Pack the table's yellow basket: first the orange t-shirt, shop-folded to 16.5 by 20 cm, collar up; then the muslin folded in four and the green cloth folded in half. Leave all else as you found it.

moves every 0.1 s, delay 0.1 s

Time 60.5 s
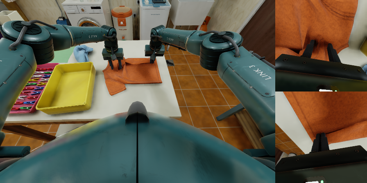C555 R530611393499597523400499498004e562541315 L473614376500600500400500498042e437535314 E500555

L499489501502500500500
L498485503503500500500
L496483504503500500500
L495482505503500500500
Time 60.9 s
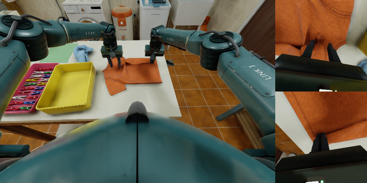C555 R530611393499597523400499498004e562541315 L472609377500600503400500498042e434532314 E500555

L493481507504500501500
L491480509506500501500
L485479514507500500500e490484496
L478479519508500500500
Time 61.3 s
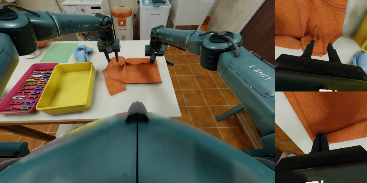C555 R530612393499597523400499498004e562541315 L468601380500599510400500498042e431527313 E500555

L472478524508500500500
L469478527508500500500
L474482523506500500500
L481488516504500500500
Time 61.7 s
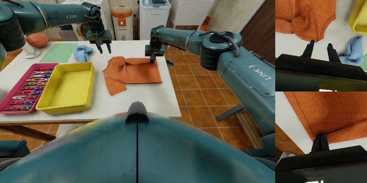C555 R530612393499597523400499498004e562541315 L457592391500598521400500498042e427523311 E500555

L491494508
L497498503
hold
hold
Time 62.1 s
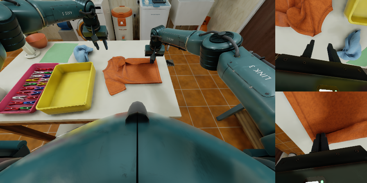C555 R530612393499597523400499498004e562541315 L453590394500597523400500498042e427523311 E500555

hold
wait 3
L503507503502500500468
L505514507503500500500
L508523512504500501500
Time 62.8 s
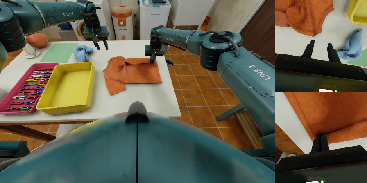C555 R530612393499597523400499498004e562541315 L454592394500597525400500498036e427523311 E500555

L509527515504500501500
L509528513505500500500
L507525511506500500500
L506522508
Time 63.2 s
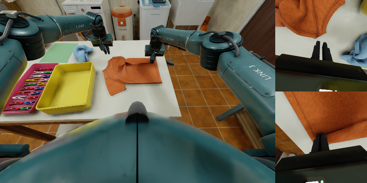C555 R530612393499597523400499498004e562541315 L458602400499595531400500498009e433531313 E500555

L506520506502500500500
L505518505
L504516503501500500500
L503511502501500500500
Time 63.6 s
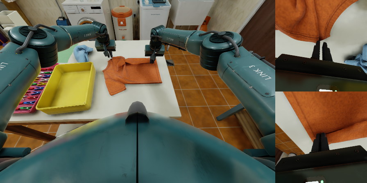C555 R530612393499597523400499498004e562541315 L460611402499594533400500498009e438538314 E500555

L501506501
L500503500
L500502500
hold
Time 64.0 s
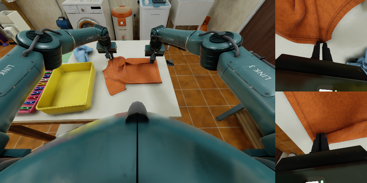C555 R530612393499597523400499498004e562541315 L461613402499594534400500498009e439540314 E500555

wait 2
R500501500
R500502500 L500501501
R500502500
R500502500 L500502500
